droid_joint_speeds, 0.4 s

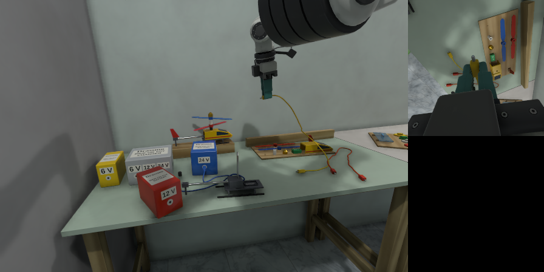R joints 106 107 -94 131 86 -79 -23, 623 -365 304, 6 -24 -97, 76 -62 21, 12. Torso joints 469. Base. Camera 210 300 369, 74 -61 -28, -65 -76 -6

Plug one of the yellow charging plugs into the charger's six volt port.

[-0.54, -0.04, 0.02, -0.06, 0.30, -0.07, 1.41, 1.00, 0.004, 0.000, 0.000, 0.000]
